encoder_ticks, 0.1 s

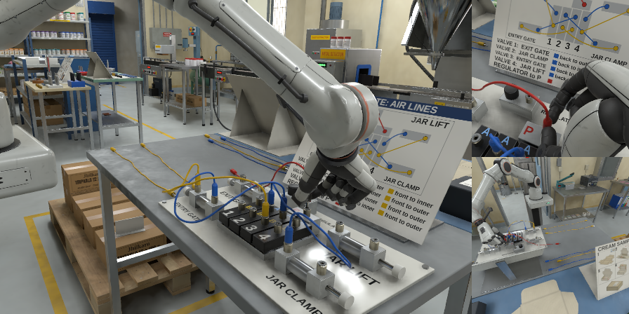R joints 55 59 68 32 73 -93, 582 -412 79, -1 49 -87, 100 -4 -3, 0, tips 25 52 154, 28 80 157, 9 64 89, -14 61 79, -31 60 72. Torso joints 582. Base. Camera -2 -849 390, 63 72 -29, 76 -65 2
2671,2721,2825,2413,2879,995,0,25,52,154,28,80,157,9,64,89,-14,61,79,-31,60,72,582,0,0,2048

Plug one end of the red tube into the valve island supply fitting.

2671,2721,2825,2413,2879,994,0,30,74,142,30,59,143,9,63,90,-14,61,79,-30,59,72,582,0,0,2048
